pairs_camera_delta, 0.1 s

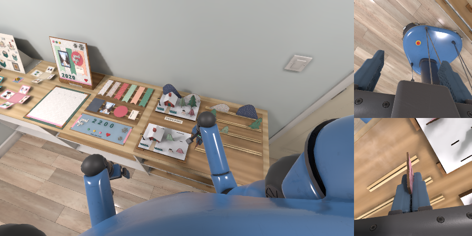R 124 128 810, 0 54 84, -76 -54 35, 7. L -285 284 701, 1 54 84, 98 -19 12, 94. Base. Camera 898, 0 -54 -84

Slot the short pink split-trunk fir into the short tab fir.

R: position x=-37 y=+1 z=-2 rotation rx=+0.0 ry=-4.6 rz=-7.1 grip=-7 | base forward=+0 left=+0 turn_left=+0.0
